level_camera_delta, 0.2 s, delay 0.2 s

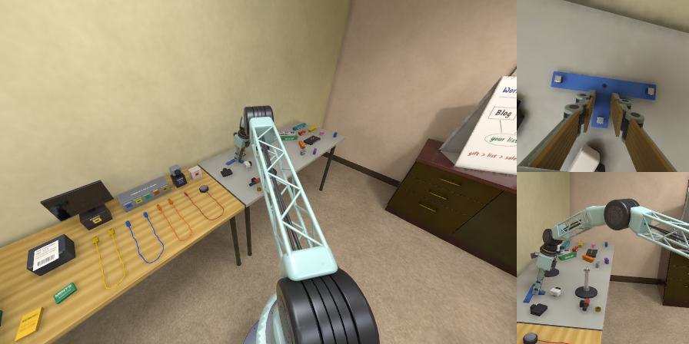R -163 783 1213, -24 95 20, 64 0 77, 31. Camera 812, 0 61 79, 100 0 0

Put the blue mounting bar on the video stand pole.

R502487501500497499469
